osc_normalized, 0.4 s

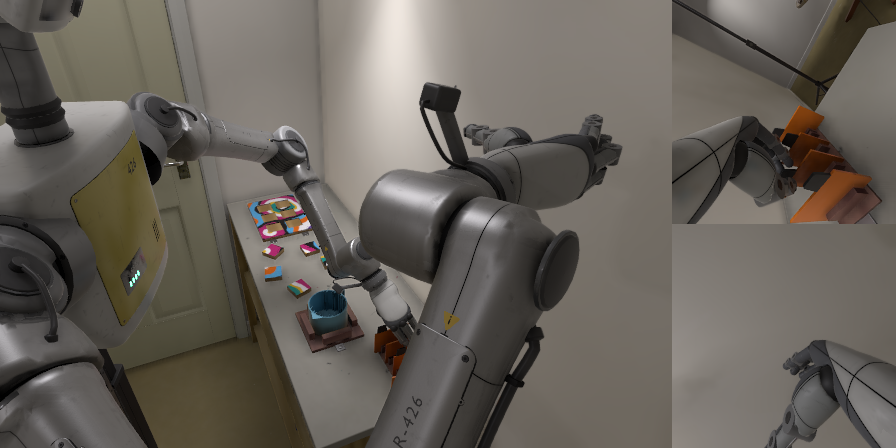R 646 -107 734, 24 97 -7, 97 -24 2, 104, tips 9 -10 133, 25 112 135, 7 113 135, -11 113 131. L 601 179 90, 46 7 -89, -30 95 -8, 14, tips 16 -35 134, 25 -66 136, 6 -66 135, -11 -67 131. Camera 421 -551 917, 2 83 -56, 100 -4 -2

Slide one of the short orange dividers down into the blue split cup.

[0.000, 0.000, 0.000, 0.000, 0.000, 0.000, -1.00, 0.000, 0.000, 0.000, 0.000, 0.000, 0.000, 0.000, 0.000, 0.000, 0.000, 0.000, 0.000, 0.000, 0.000, 0.000, 0.000, 0.000, 0.000, 1.00, 0.040, -0.224, -0.091, -0.014, 0.117, -0.048, -0.006, 0.112, -0.065, 0.000, 0.000, 0.000]
